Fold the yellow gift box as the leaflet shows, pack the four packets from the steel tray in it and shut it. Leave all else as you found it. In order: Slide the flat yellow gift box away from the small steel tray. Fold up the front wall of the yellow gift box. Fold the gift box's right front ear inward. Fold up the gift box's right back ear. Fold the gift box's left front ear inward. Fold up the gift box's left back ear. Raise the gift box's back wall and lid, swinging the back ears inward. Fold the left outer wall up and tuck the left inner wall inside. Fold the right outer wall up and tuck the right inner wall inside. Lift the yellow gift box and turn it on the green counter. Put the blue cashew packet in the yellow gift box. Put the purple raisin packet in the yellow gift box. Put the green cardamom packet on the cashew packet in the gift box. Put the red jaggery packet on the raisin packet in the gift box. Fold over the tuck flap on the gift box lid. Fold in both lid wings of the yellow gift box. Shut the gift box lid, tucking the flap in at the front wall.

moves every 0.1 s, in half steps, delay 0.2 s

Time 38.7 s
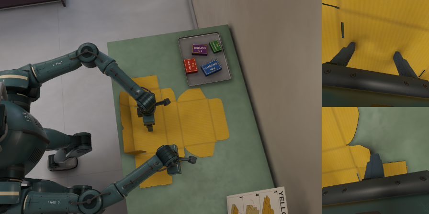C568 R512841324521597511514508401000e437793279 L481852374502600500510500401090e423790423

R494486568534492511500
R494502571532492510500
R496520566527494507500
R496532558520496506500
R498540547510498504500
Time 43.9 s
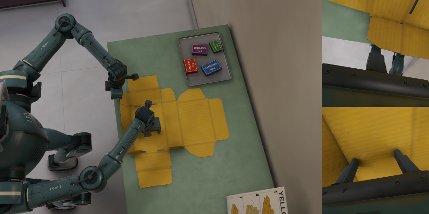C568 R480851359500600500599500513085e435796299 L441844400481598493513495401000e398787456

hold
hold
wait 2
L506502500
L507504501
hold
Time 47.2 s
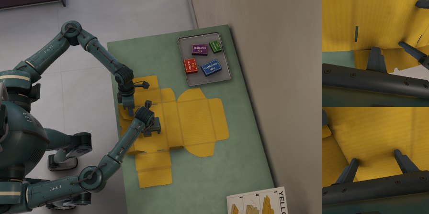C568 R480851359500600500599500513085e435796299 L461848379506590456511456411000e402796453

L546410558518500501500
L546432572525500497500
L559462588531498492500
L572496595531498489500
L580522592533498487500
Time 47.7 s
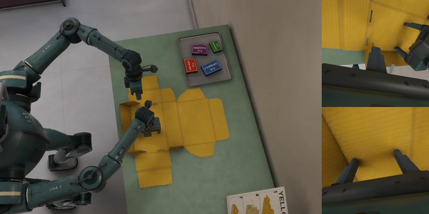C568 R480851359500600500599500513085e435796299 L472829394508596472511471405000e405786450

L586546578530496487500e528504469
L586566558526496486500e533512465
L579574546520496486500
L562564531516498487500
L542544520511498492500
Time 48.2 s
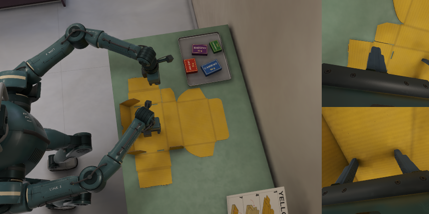C568 R480851359500600500599500513085e435796299 L493837414519598497512495401000e411785442

L520522509
hold
hold
hold
hold
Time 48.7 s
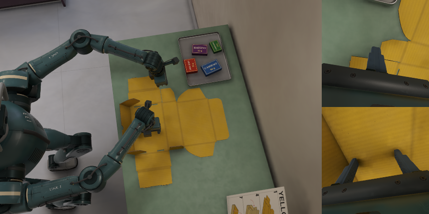C568 R480851359500600500599500513085e435796299 L500844417524597504513500401000e415789438

hold
L503506500
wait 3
L501526501
L501546501
L501548501
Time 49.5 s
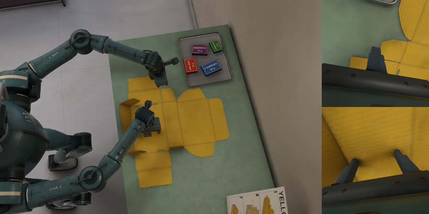C568 R480851359500600500599500513085e435796299 L500845417524597504513500401000e415789438

L503534500
L503518492
L504510484
L504500482
L504490484
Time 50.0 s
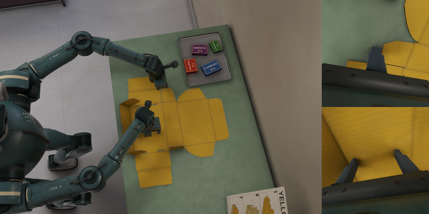C568 R480851359500600500599500513085e435796299 L500852417525597504513501401000e415793438

L504474490494502500500
L506464483489504500500e497480500
L507456470480506500500
L509454458472508500500
L512462443465508501500
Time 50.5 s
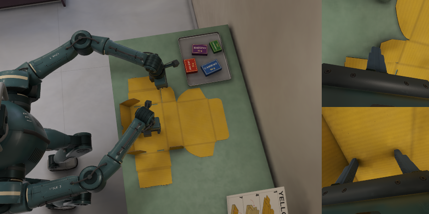C568 R480851359500600500599500513085e435796299 L500846415524597499512496401000e415790438

L512474435462508501500
L513492425462508501500
L513502434466508500500
L512514441475506500500
L510524448482504501500
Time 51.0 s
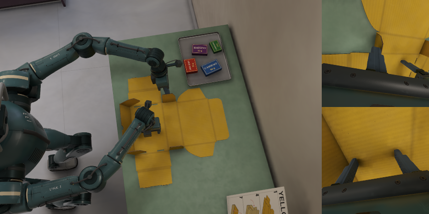C568 R480851359500600500599500513085e435796299 L502837399523592468505466406000e417791436

L509534458
L507540467497500500500
L506542477
L506538483e501510493
L503534486e503506494
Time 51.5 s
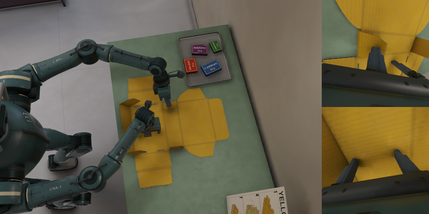C568 R480851359500600500599500513085e435796299 L504844388522588458503456410000e419797431

L501526487
L500518492
L501506499
L499476521506500500500
L496444547513498499500
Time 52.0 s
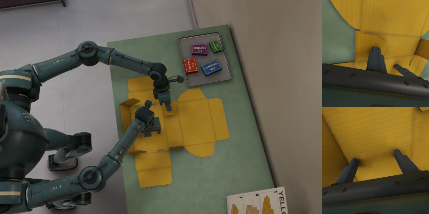C568 R480851359500600500599500513085e435796299 L504849386522588458503457410000e420799430

L498420558524494496500
L510424550533492496500
L537454534541490493500
L561486521544488490500
L562506512538488490500
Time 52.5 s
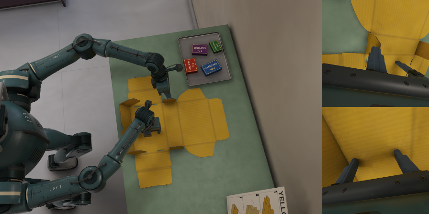C568 R480851359500600500599500513085e435796299 L504833396527594477506475403000e418790433

L552508507528492492500
L533508504517496494500
hold
hold
hold
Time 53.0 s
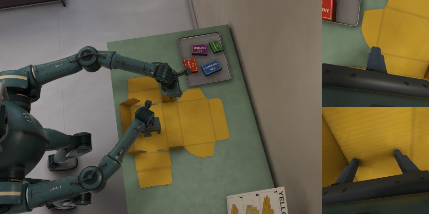C568 R480851359500600500599500513085e435796299 L516833399534594504512500401000e425786416

L497540500e499508513
L492572500e496520524
L486558500
L483518497
L477490497
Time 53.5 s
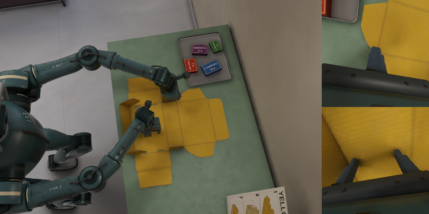C568 R480851359500600500599500513085e435796299 L514842399534594504512500401000e424788419

L470484496
L463482494501500501500
L456482493501500499500
L448484493500500500500
L442494493500500500500
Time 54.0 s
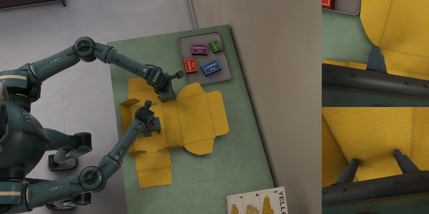C568 R480851359500600500599500513085e435796299 L508837398537593505513500401000e421785427

L439506490500500500500e469482542
L441516491501500501500e472488537
L443526494500500503500
L451532496500500503500
L469528497
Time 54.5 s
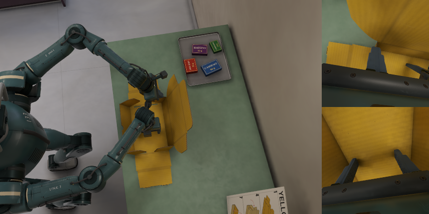C568 R480851359500600500599500513085e435796299 L494834396541591505513500401000e413780439

hold
hold
hold
R503484500500502500470
R503440497e500458497
R497404486e503440483
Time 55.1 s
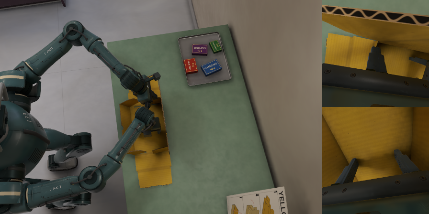C568 R480851359500600500599500513085e435796299 L489835395542591505513500401000e410781443

R485402470499500499500
R475420449
R468442431
R468472414
R469500412
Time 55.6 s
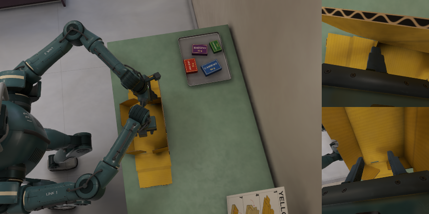C568 R476829351501600500599499513055e436785291 L489835395542591505513500401000e410780443

R479528436
R496546470e500518469
R531542497e503514508
R561524507
R568524509
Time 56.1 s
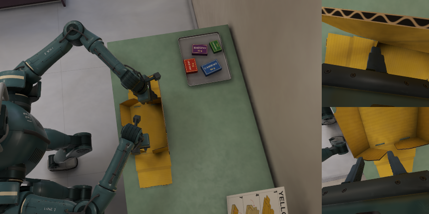C568 R471833336501600500599499513055e436786270 L489835395542591505513500401000e410780443

R559530509
R537530506500500500500
R514526503
R507528501
hold
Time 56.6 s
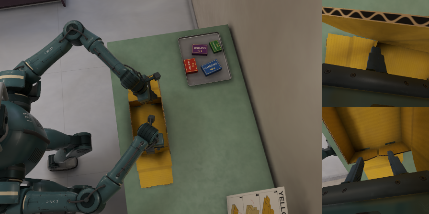C568 R484836337499600500599501513056e437788280 L488835395542591505513500401000e410780443

hold
L487492527499500516540
L472472556497500528540
L466470585494500537540
L459488597494500542539
L457508604494498542500e483506520
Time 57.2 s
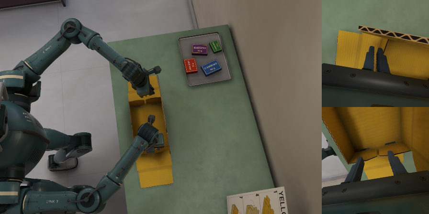C568 R484836337499600500599501513056e437788280 L484831403530595504513500401012e408780445

L461522603496498535500e484508518
L474544596497500523500e480518523
L483564585499500513500
L490564566
L496550549
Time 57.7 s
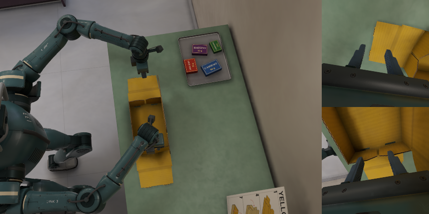C568 R484836337499600500599501513056e437788280 L474837429501600500513500401046e402782451

L500528528
hold
L503504500
hold
L503508500
L501526501
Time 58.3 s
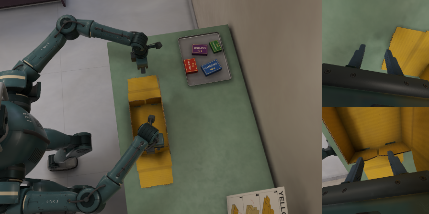C568 R484836337499600500599501513056e437788280 L473845438500600500514500401046e399787454

L503544503
L503544503
L503532500
L504518490
L504510482
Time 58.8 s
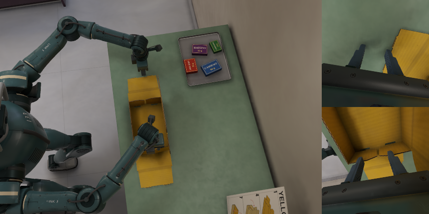C568 R484836337499600500599501513056e437788280 L473852438500600500514500401046e400790455

L506498480
L506484483e501486496
L506462483e501480496
L507450476e504476493
L509446463493502499500e504478493
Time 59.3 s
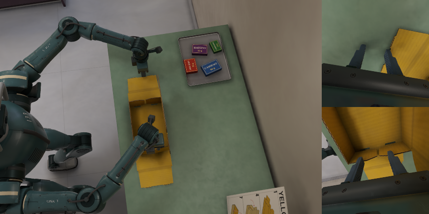C568 R484836337499600499599501513056e437788280 L473851437500600501514501401045e400789454

L510454451489502497500
L512478443480500497500
L512506443470500496500
L512536446465502496500
L509538452465502496500
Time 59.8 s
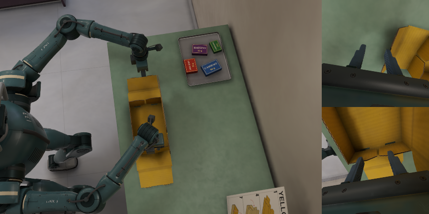C568 R484836337499600499599501513056e437788280 L474838429502600494514494401045e401785453

L509510458484500496500
L510476462507500493500
L509464463517500492500
L509468466517500489500e504466490
L509474466517500489500e506470489
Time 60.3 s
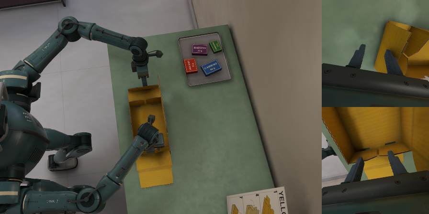C568 R484836337499600500599501513057e437788280 L476841417506597477513476404046e401788454

L510474462517498489500e509474486
L512478446521496485500
L513482431527496479500
L513494425527494476500
L512510432523494475500
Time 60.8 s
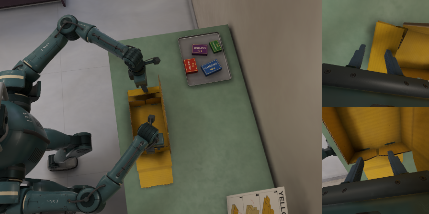C568 R484836337499600500599501513056e437788280 L477834407518598494513491401046e403781450

L513522456516500476500
L513528479509504477500
L511532483504504482500e503504497
L513540479504504487500
L514556486506504486500
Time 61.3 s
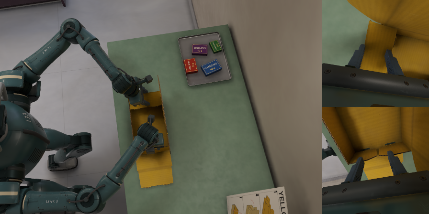C568 R484836337499600500599501513056e437789280 L479833393540591512515507401048e408777443

L516568499506504483500
L516568501500504489500
L516568501
R510510501500500503500 L510510501500500503500
hold
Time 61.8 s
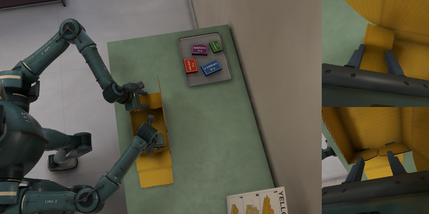C568 R484836337500600500599500513054e437789280 L479834391556580520516514402049e409776442

hold
L503510503496500501503
hold
R500512500 L501510504499500501500
R500520500 L501508504510502504500
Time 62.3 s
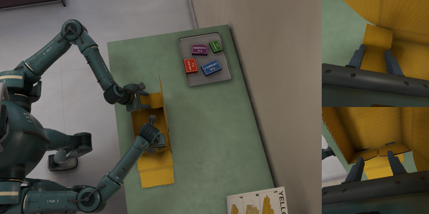C568 R485836337499600500599501512055e437789281 L481834390556580521516515402048e410776441

R500528500 L503508503520504506500
R500530500 L503508503517502506500
L501508504
L501510504503500503500
hold
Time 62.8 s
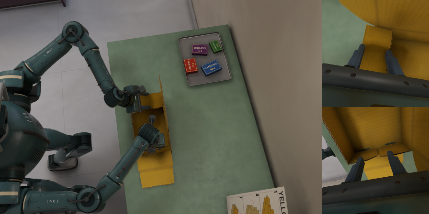C568 R485836337499600500599501512055e437789280 L481833390556579527514524404049e412775438

hold
L499508518497500503529
L497506528492500503500
L497510528484498504500
L500514517479498504500e477510531
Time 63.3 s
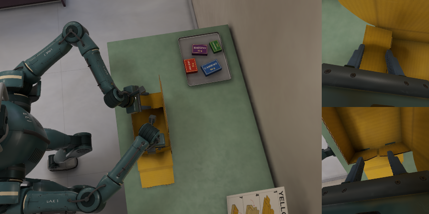C568 R485836337499600500599501513055e437789281 L481833390556578526514523404051e411775439

L501520507473500504500
L501522501470500507500
L501518501480500506500
L501514501493500504500
hold
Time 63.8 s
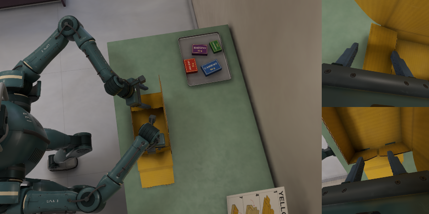C568 R485836337499600500599501513055e437789281 L480835394555583509514502401077e405779448

hold
L506512489497500503469
L509514477494500506500
L507514479499500507500
L506512489506500509500
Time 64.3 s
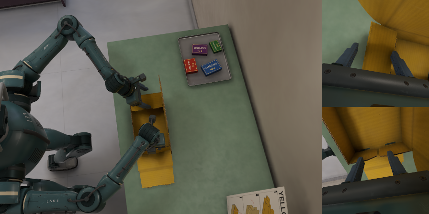C568 R485836337499600500599501513055e437789281 L480835393554584505514497401077e404780449

L504510496511500511500
L506514500516500513500
L507526504516500499500
L507534507513502484500
L504534504507504487500
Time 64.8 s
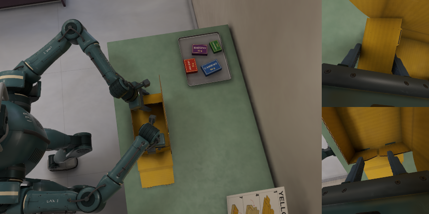C568 R485836337499600500599501513055e437789281 L481838390547587511514504401061e409779443

L503534497
hold
hold
L503520500496504499511e494502508
L501508507496500501500
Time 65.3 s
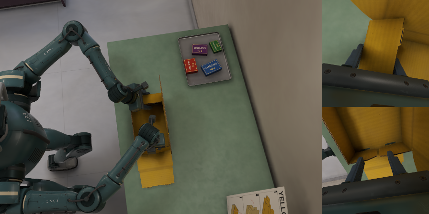C568 R485836337499600500599501513055e437789281 L482839392552583519517512402055e410779442

L504494516
L501484518496500499500
L496474524489502508500
L491462531483502520500
L490454549482502527500
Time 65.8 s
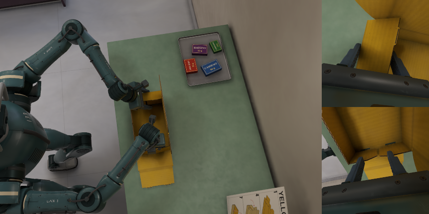C568 R485836337499600500599501513055e437789281 L481838394551584518517510402066e409778444

L488454562484502530500
L488460573487502530500
L490470581490502530500e479494515
L488484588493502527500e484496513
L488494590497500525500
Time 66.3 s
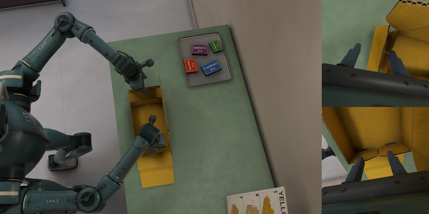C568 R485836337499600500599501513054e437789281 L478827408531595505515500401066e401777451

L488512590498500524500
L490524589497500523500
L491538585497500520500
L493548575499500516500
L494550557500500511500
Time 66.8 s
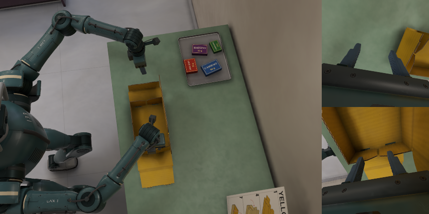C568 R485836337499600500599501513054e437789281 L475826432509600500514499401066e398779454

L497544537501500507500
L499528518
hold
L503504500
hold
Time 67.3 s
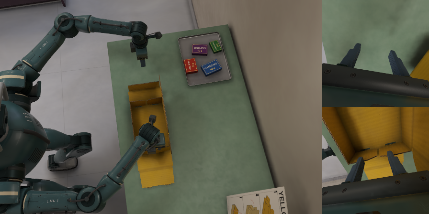C568 R485836337499600500599501513055e437789281 L473836445500600499514499401066e398784455

L504502493497498500500e503494497
L509504455486498500500e503494494
L514504415475500497500
L517504401473500496500
L516502408476500496500
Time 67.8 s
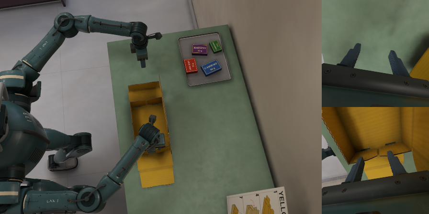C568 R485836337499600500599501513054e437789281 L473837441500600495515495401066e399783454

L513502425483500497500
L510500445490500499500
L510492451499500496500
L512484446506500489500
L513484442513500484500e506476489
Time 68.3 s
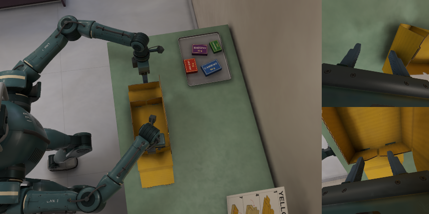C568 R485836337499600500599501513054e437789281 L476837420503597477514477404066e402785452

L512490441518498482500e510472484
L512496443521498479500e511476483
L512502446524498476500e511480483
L509510452523496475500e511482483
L506512458520494475500
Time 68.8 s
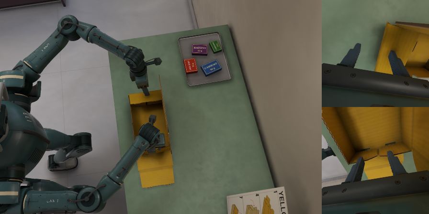C568 R485836337499600500599501513054e437789281 L479833405518598490513487402066e404780449

L504512476511496483500
hold
L503504500
hold
L503504500500500500480
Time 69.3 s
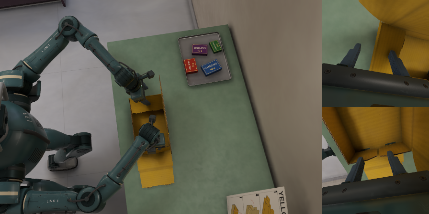C568 R485836337499600500599501513055e437789281 L480834396536593504515499401066e406777446

L506510497497500497500
L509514494496500493500
L509516489501500490500
L509514483509500489500
L510520476516500490500
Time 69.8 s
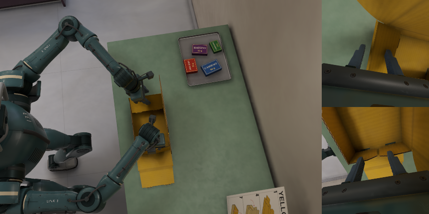C568 R485836337499600500599501513055e437789281 L480835395539592502514496401046e406778447

L511528477520500492500
L511540489518502487500
L510546499513502482500
L506536503507502487500
hold
